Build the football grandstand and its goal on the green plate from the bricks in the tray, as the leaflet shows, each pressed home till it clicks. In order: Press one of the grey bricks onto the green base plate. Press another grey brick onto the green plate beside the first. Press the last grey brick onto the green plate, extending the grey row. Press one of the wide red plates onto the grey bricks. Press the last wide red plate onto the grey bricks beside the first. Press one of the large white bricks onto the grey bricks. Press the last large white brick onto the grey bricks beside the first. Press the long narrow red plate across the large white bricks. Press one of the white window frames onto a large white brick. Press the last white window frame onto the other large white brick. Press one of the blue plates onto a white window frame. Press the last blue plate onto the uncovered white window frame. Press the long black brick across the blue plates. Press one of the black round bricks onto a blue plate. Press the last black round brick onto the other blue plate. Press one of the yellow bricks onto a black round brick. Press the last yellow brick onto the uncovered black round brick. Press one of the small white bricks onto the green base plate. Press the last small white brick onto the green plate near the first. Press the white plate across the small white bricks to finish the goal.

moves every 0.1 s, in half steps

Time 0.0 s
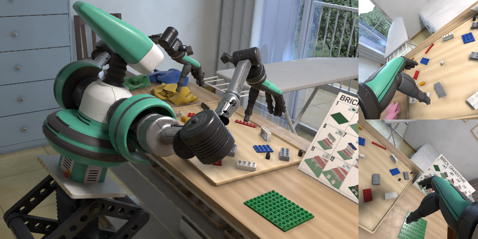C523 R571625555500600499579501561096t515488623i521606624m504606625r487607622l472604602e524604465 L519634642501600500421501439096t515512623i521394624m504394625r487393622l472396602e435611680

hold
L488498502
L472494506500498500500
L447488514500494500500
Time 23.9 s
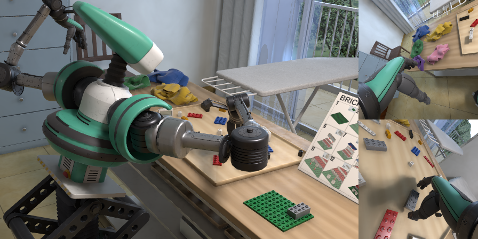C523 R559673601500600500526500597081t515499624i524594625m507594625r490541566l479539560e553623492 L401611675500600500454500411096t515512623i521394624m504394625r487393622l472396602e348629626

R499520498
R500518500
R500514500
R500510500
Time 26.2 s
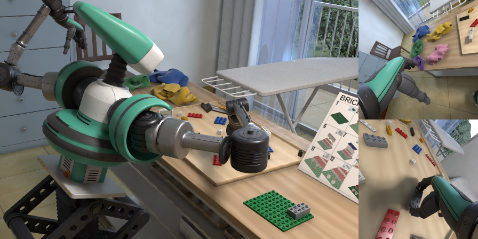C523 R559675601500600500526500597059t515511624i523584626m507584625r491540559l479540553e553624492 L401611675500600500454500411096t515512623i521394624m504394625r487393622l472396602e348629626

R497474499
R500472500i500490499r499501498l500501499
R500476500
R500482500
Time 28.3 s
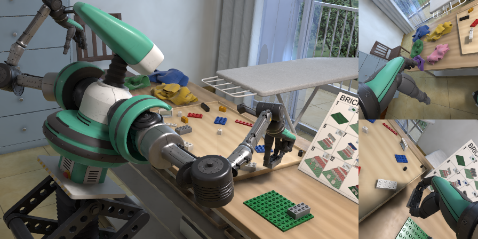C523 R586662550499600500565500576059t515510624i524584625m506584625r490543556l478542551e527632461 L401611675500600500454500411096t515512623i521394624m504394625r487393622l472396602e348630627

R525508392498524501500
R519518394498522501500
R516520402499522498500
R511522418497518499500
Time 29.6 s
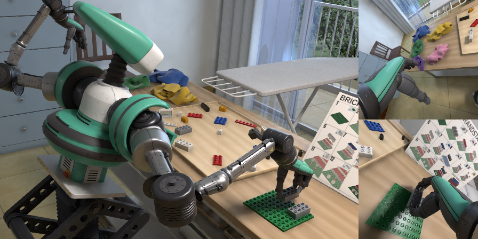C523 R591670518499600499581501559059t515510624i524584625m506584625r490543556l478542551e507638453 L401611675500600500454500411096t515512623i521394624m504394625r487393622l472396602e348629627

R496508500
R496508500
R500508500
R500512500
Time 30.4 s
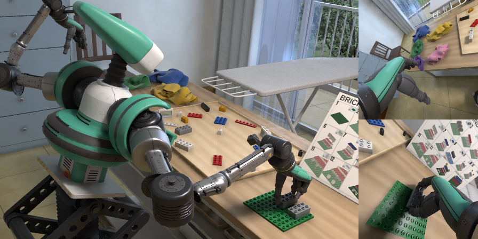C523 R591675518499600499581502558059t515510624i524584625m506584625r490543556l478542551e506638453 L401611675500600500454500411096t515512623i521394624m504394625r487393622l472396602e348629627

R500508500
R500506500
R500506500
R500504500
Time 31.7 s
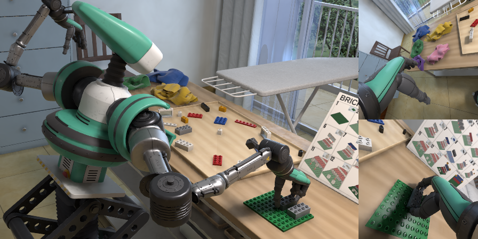C523 R591678518501600499582500557057t514511624i523583625m507583625r490543556l478542551e506638452 L401611675500600500454500411096t515512623i521394624m504394625r487393622l472396602e348629627

R500532500
R499532498
R501530497
R499518498
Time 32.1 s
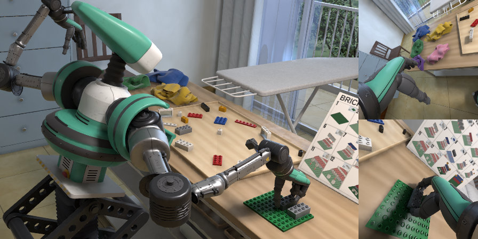C523 R591678518501600499582500557057t514510624i523583625m507583624r490543556l478542551e506638452 L401611675500600500454500411096t515512623i521394624m504394625r487393622l472396602e347629626

R499504498
R499502498
R500504500
hold
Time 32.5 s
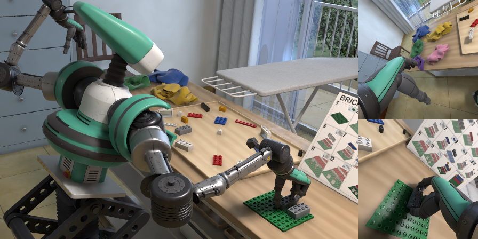C523 R591677518500600499582501557058t514510624i524583625m507583625r490543556l478542551e506638452 L401611675500600500454500411096t515512623i521394624m504394625r487393622l472396602e348629626

hold
R500500500500500500500
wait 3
Rt503533494i499484498m499485497
R500502500t501514499i499493500m500493499
R500504500499500503500t500499500i500501500m500501500
R499504498t500499500
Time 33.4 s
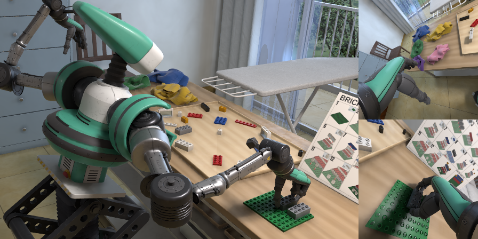C523 R591677518500600499582501557060t514509624i524584626m507584625r490543556l478542551e506638452 L401611675500600500454500411096t515512623i521394624m504394625r487393622l472396602e347629626

Rt500499500i500502500m500502500
Rt500498500i500502500m500502500
Rt500496500i500504500m500504500
Rt501491500i500509500m500509500r500498503l500499501
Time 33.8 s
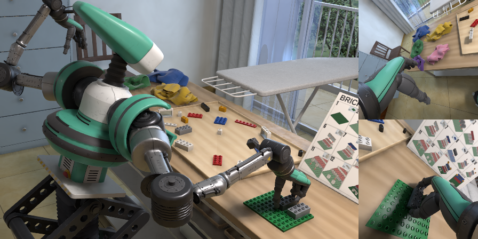C523 R591678518499600499582502557066t514506624i524587625m507587625r490543556l478542551e506638452 L401611675500600500454500411096t515512623i521394624m504394625r487393622l472396602e347629626

Rt501491500i500509500m500509501r500498506l501498505
Rt501495500i500505500m499505500r500499504l500498504
Rr500500502l501498504
Rr500500502l501498503
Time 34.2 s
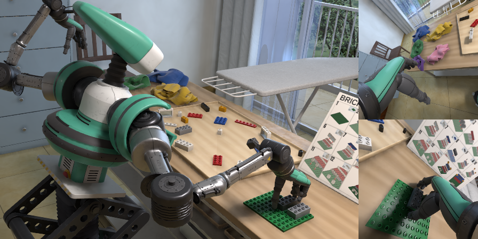C523 R591678518499600499582502557081t515499624i524595626m506595625r490541561l479539556e506638452 L401611675500600500454500411096t515512623i521394624m504394625r487393622l472396602e347629626

R500498500
R500496500r500500502l500500502
R500492500r500500502
R500482500r500500502
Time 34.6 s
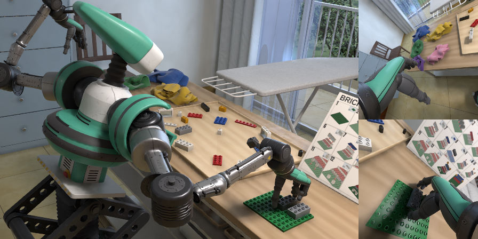C523 R591677518499600499582502557081t515499624i524595626m506595625r490541564l479538558e506638452 L401611675500600500454500411096t515512623i521394624m504394625r487393622l472396602e347629626

R499472503r500500502l500501501
R498462511
R496456527
R492460557
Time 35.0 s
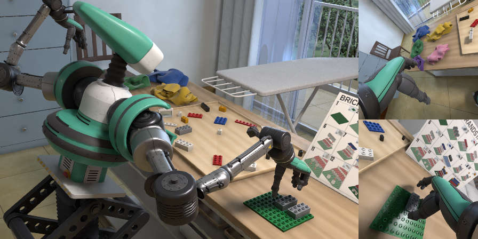C523 R590669522499600499582501557081t515499624i524595626m506595625r490541565l478539559e508637453 L401611675500600500454500411096t515512623i521394624m504394625r487393622l472396602e347629626

R487468584500498500500e557492519
R483478601
R479482607
R473488607
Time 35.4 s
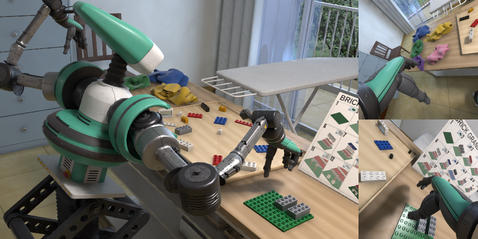C523 R586664543499600499582502558081t515499624i524595626m506595625r490541565l478539559e521634458 L401611675500600500454500411096t515512623i521394624m504394625r487393622l472396602e348629626

R470490606
R467492605502498499500
R462494602
R458494602
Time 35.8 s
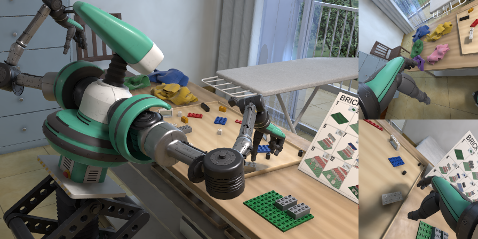C523 R579663565499600499581501558081t515499624i524595626m506595625r490541565l478539559e535628468 L401611675500600500454500411096t515512623i521394624m504394625r487393622l472396602e348629626

R455494601500498500500
R452496598e562472577
R448498597e555470577
R444498594501498497500e548470586
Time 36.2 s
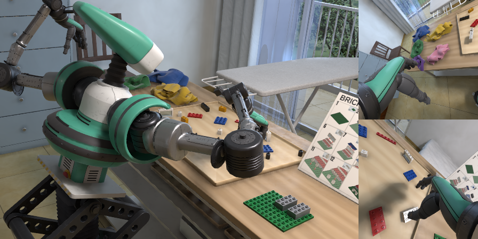C523 R569662586499600499581501559081t515499624i524595626m506595625r490541565l478539559e549623484 L401611675500600500454500411096t515512623i521394624m504394625r487393622l472396602e348629626

R441500591e543476590
R436500589502498499500e536476593
R432502586e529476598
R430502585
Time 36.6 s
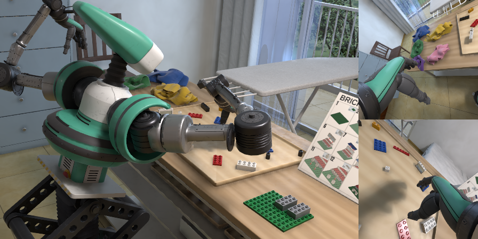C523 R555662605500600499580501560081t515499624i524595626m506595625r490541565l478539559e557617504 L401611675500600500454500411096t515512623i521394624m504394625r487393622l472396602e347629626

R427504582500498500500
R423506579
R420506576e498484606
R418508572502498499500e489486605
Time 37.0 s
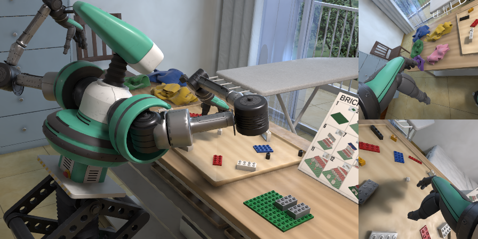C523 R539664622500600499579501561081t515499624i524595626m506595625r490541565l478539559e558614527 L401611675500600500454500411096t515512623i521394624m504394625r487393622l472396602e348629626

R416508571e482488603
R416514565e476494599
R420516559
R431518548
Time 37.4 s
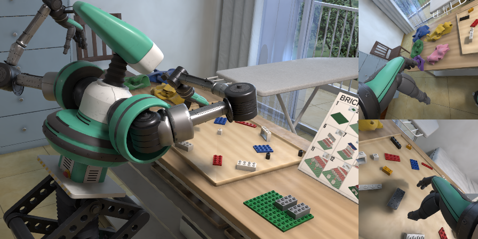C523 R522667635500600499579500561081t515499624i524595626m506595625r490541565l478539559e554613548 L401611675500600500454500411096t515512623i521394624m504394625r487393622l472396602e348629626

R443518537
R462518523
R479516512501498502500
R493510505
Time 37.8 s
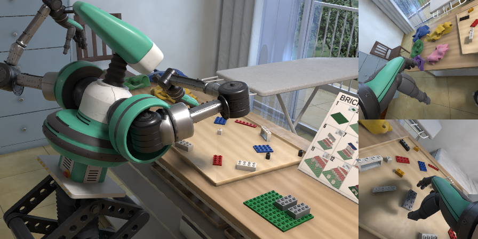C523 R515670639500600499579501562081t515499624i524595626m506595625r490541565l478539559e550614557 L401611675500600500454500411096t515512623i521394624m504394625r487393622l472396602e348629626

R498504501
hold
hold
R497504503502498499500
R494510507501496497500
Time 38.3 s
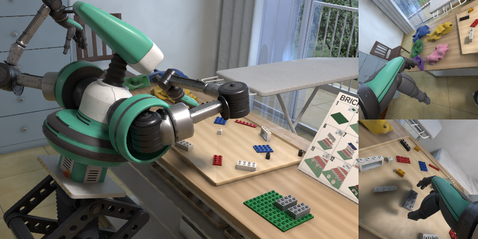C523 R515671640500600500578500562081t515499624i524595626m506595625r490541565l478539559e550615558 L401611675500600500454500411096t515512623i521394624m504394625r487393622l472396602e348629626

R493516505
R496520501
R500520500e499502503
R502518499
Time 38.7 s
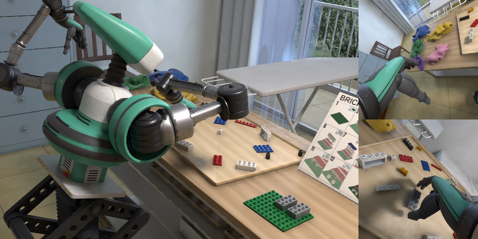C523 R514675640501600500578500563081t515499624i524595626m506595625r490541565l478539559e549616559 L401611675500600500454500411096t515512623i521394624m504394625r487393622l472396602e348629626

R502512499
R500510500
hold
hold
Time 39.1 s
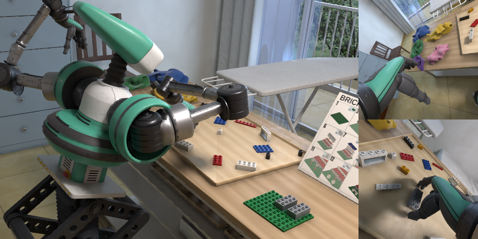C523 R514677640501600500577500563081t515499624i524595626m506595625r490541565l478539559e549617559 L401611675500600500454500411096t515512623i521394624m504394625r487393622l472396602e348629626

hold
Rt500506500i500495500m500494500
Rt500512500i500489500m500488500
Rt500512500i500489500m500488500
Rt500512500i500489500m500488500
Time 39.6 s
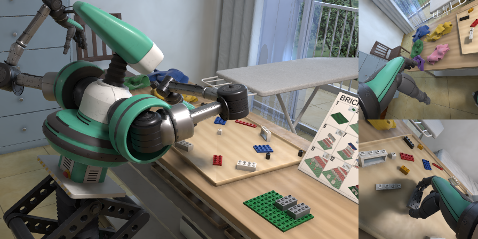C523 R514677640501600500578500563062t515508624i524585626m506585625r490541565l478539559e549617559 L401611675500600500454500411096t515512623i521394624m504394625r487393622l472396602e348629626

Rt500503500i499500500m500499500
Rt500510500i499498500m500497500r500500498l500500498
Rt501517499i499496500m500495499r500500497l501500497
Rt501517499i500493500m500493499
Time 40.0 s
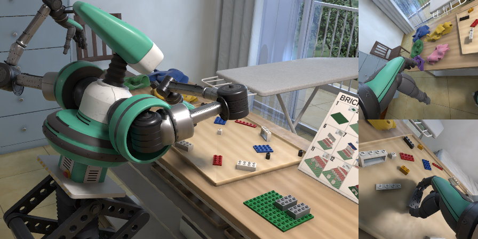C523 R514677640501600500578499563060t515510625i523585626m506584625r490541564l479539557e549617559 L401611675500600500454500411096t515512623i521394624m504394625r487393622l472396602e348629626

Rt501518498i500491499m500490498r500500497l501501497
Rt500517498i500490499r500500497
R500498500l500500498
R500494500r500500497l500500498
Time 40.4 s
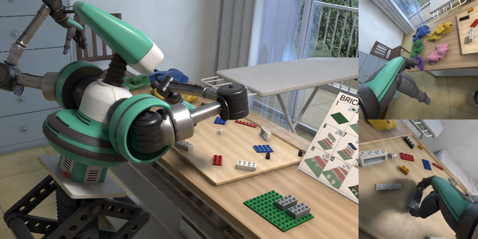C523 R514677640501600500578500563059t515510625i524584625m506584625r490541560l479540554e549617559 L401611675500600500454500411096t515512623i521394624m504394625r487393622l472396602e348629626

R500488500
R499480498
R499476498t501518498i499492500r500501498l500501498
R500472500
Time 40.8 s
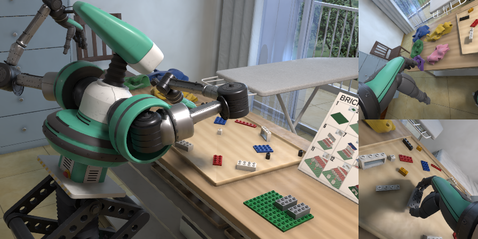C523 R514674640501600500578499563059t515510624i524584625m506584625r490541558l479540552e549616559 L401611675500600500454500411096t515512623i521394624m504394625r487393622l472396602e348629626

R500474500
R500480500r499501499l500501499
R500486500
hold
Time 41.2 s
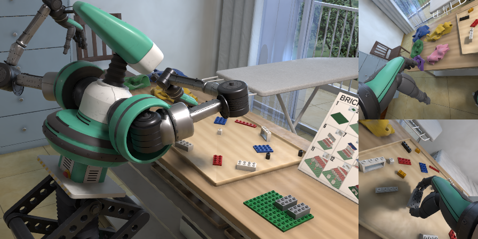C523 R514669640501600500578500563059t515510624i524584626m506584625r490542556l478542551e549614558 L401611675500600500454500411096t515512623i521394624m504394625r487393622l472396602e348629626

hold
hold
R508488488
R520476475
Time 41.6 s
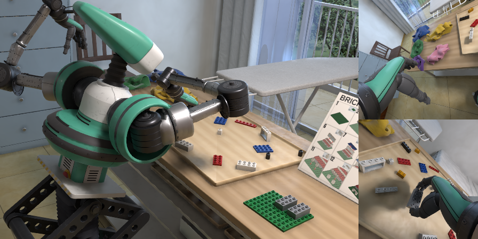C523 R515668640501600500578500563059t515510624i524584626m506584625r490542556l478542551e550614557 L401611676500600500454500411096t515512623i521394624m504394625r487393622l472396602e348629626

R541472456e525484441
R558476439501502502500e531490419
R573480429e533498402
R580484424e529508392
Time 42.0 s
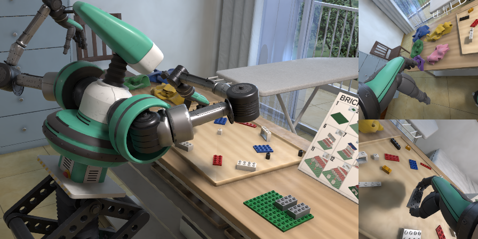C523 R526663628500600501578499562059t515510624i524584626m506584625r490542556l478542551e556612541 L401611675500600500454500411096t515512623i521394624m504394625r487393622l472396602e348629626

R585488425e521510387
R585490425e511512389
R585492425499502498500e503514390
R585496425e495522393
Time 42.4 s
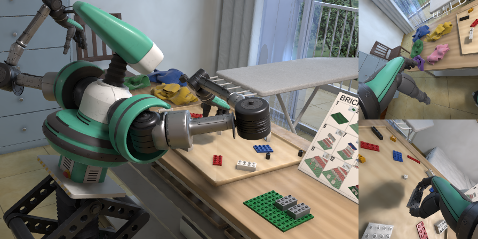C523 R544661612500600501578499562059t515510624i524584626m506584625r490542556l478542551e558615517 L401611675500600500454500411096t515512623i521394624m504394625r487393622l472396602e348629626

R585496425500502500500e485518394
R584496423
R580498418498502501500
R577498417
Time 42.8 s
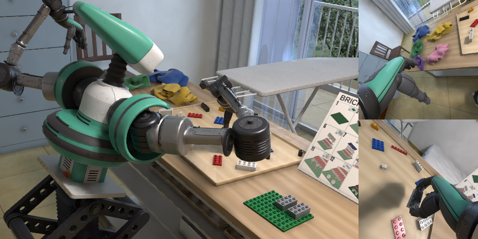C523 R561661596500600501579500561059t515510624i524584626m506584625r490542556l478542551e554619495 L401611675500600500454500411096t515512623i521394624m504394625r487393622l472396602e347629626

R572500414500502500500
R568502409
R562504405
R556504401499502498500
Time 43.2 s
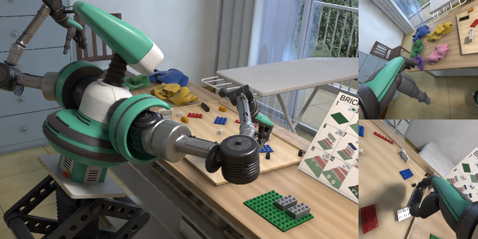C523 R575661577500600501580500561059t515510624i524584626m506584625r490542556l478542551e544625477 L401611675500600500454500411096t515512623i521394624m504394625r487393622l472396602e348629626

R547506398
R536508394498502501500
R528508390e427526438
R520510390500502500500e420530443
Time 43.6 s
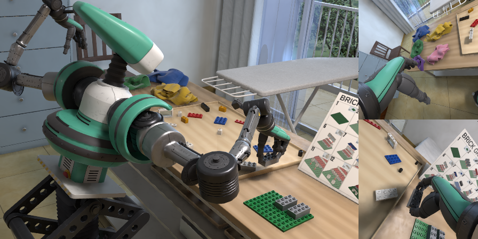C523 R584663555500600500580500560059t515510624i524584626m506584625r490542556l478542551e530630463 L401611675500600500454500411096t515512623i521394624m504394625r487393622l472396602e348629626

R508514392e419534450
R500516399500502500500
R495518416
R492522435
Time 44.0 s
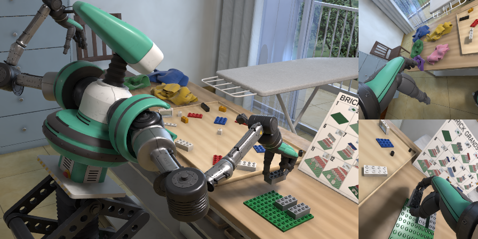C523 R584666534500600501581499559059t515510624i524584626m506584625r490542556l478542551e513636454 L401611675500600500454500411096t515512623i521394624m504394625r487393622l472396602e348629626

R495518459
R497516480t502518498r500501499
R499510492
hold
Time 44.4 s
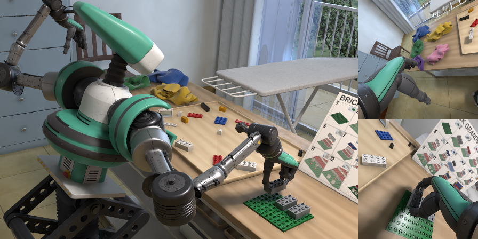C523 R583669528500600500581500559059t516510625i524584626m506584625r490543556l478542551e507637453 L401611675500600500454500411096t515512623i521394624m504394625r487393622l472396602e348629626

hold
hold
R501502502501498502500
R501506502501496502500
R500508500
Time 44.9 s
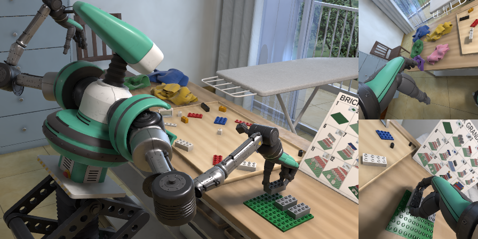C523 R584670528499600501580500560059t516510625i524584626m506584625r490543556l478542551e507637453 L401611675500600500454500411096t515512623i521394624m504394625r487393622l472396602e348629626

R500508500
R500510500
R500514500
R500516500
